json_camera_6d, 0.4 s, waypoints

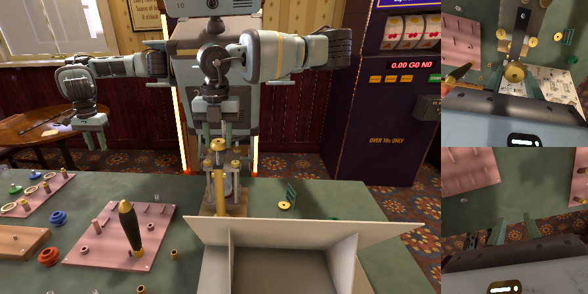R -447 -1 860, 5 88 47, -99 -2 13, 38. L -6 -12 630, 5 88 47, 99 2 -14, 44. Base. Camera 1346, -5 -88 -47
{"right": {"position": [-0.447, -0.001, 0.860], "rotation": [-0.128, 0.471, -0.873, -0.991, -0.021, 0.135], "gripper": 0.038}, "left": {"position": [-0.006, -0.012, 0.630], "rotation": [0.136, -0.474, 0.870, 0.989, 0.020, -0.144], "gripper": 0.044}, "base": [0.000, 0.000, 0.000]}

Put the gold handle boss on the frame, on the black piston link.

{"right": {"position": [-0.447, -0.001, 0.860], "rotation": [-0.129, 0.470, -0.873, -0.991, -0.021, 0.135], "gripper": 0.038}, "left": {"position": [-0.010, -0.010, 0.631], "rotation": [0.129, -0.474, 0.871, 0.990, 0.016, -0.139], "gripper": 0.034}, "base": [0.000, 0.000, 0.000]}
